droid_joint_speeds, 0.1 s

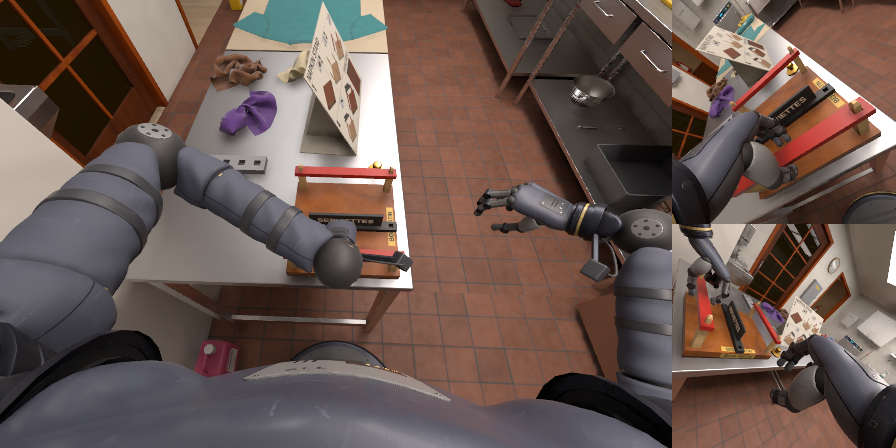R joints -7 36 18 110 88 -72 -55, 449 -298 172, 25 33 -91, 55 73 42, 34, tips 15 22 125, 24 71 126, 6 72 125, -10 40 66, -21 39 60. L joints 73 16 -113 124 28 -97 119, 369 9 107, 0 2 -100, -100 -5 0, 36, tips 15 -21 124, 24 -72 125, 6 -73 126, -10 -41 60, -22 -40 54. Torso joints 800. Base. Head 5 60. Camera 117 6 675, 50 4 -87, 9 -100 0

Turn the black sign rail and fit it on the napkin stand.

[0.00, 0.00, 0.00, 0.00, 0.00, 0.00, 0.00, 0.64, 0.000, 0.000, 0.000, 0.000, 0.000, 0.000, 0.000, 0.000, 0.000, 0.000, 0.000, 0.000, 0.000, 0.000, 0.000, 0.06, 0.02, 0.10, 0.09, 0.10, -0.08, -0.04, 0.73, 0.000, 0.000, 0.000, 0.000, 0.000, 0.000, 0.000, 0.000, 0.000, 0.000, 0.000, 0.000, 0.000, 0.000, 0.000, 0.000, 0.000, 0.000, 0.00, 0.00, 0.00]
